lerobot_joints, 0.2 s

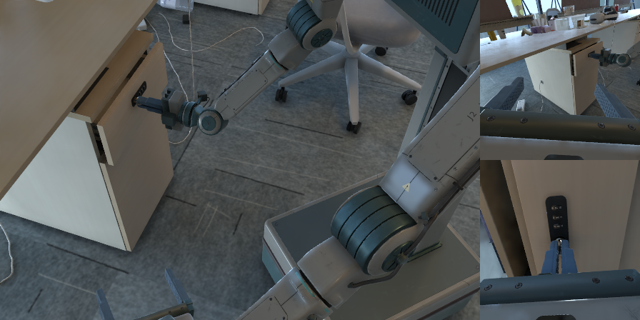R joints 2 10 44 59 53 59, 494 -509 605, 71 -70 0, 0 0 -100, 4. L joints 44 6 20 87 -91 51, 690 109 787, 4 -99 -11, -98 -1 -22, 110. Torso joints 770. Camera 713 555 1611, -28 -58 -77, -90 44 0
{"right_j1.pos": 1.5, "right_j2.pos": 10.3, "right_j3.pos": 44.2, "right_j4.pos": 59.2, "right_j5.pos": 53.4, "right_j6.pos": 59.2, "right_grip.pos": 4, "left_j1.pos": 44.0, "left_j2.pos": 5.8, "left_j3.pos": 19.5, "left_j4.pos": 87.0, "left_j5.pos": -90.6, "left_j6.pos": 50.7, "left_grip.pos": 100, "t1.pos": 769.9}

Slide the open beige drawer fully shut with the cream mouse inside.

{"right_j1.pos": 3.2, "right_j2.pos": 11.0, "right_j3.pos": 42.0, "right_j4.pos": 58.8, "right_j5.pos": 53.0, "right_j6.pos": 60.4, "right_grip.pos": 0, "left_j1.pos": 43.8, "left_j2.pos": 5.7, "left_j3.pos": 20.0, "left_j4.pos": 87.0, "left_j5.pos": -90.6, "left_j6.pos": 51.0, "left_grip.pos": 100, "t1.pos": 769.8}
